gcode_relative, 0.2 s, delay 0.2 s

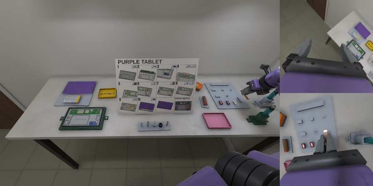R 322 -801 82, 37 -18 -91, -43 -90 0, 10. L 461 410 353, 62 16 -77, 24 -97 0, 94. Base. Head -26 46. Camera 123 -35 601, 63 -30 -72, -43 -90 0

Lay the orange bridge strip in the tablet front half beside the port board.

T1 G91 G1 X-4.2 Y45.5 Z10.9 A0.0 B0.0 C0.0 S8.0
